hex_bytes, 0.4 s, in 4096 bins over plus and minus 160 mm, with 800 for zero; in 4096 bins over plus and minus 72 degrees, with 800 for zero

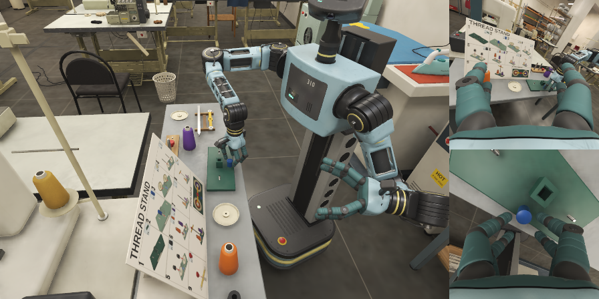R 41 707 760, 0 100 0, -63 -1 78, 36, tips 19 -26 131, 19 26 131, -19 26 131, -19 -26 131. L 247 476 406, -95 7 31, 27 -35 90, 112, tips 19 66 131, 19 -66 131, -19 -66 131, -19 66 131. Base. Camera 754, 0 66 76, 100 -1 0

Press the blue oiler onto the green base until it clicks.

7FF806805800800800D9680089A80080076580180075880080089A801800800800800800800000800800800800800800800800800800800800800800800
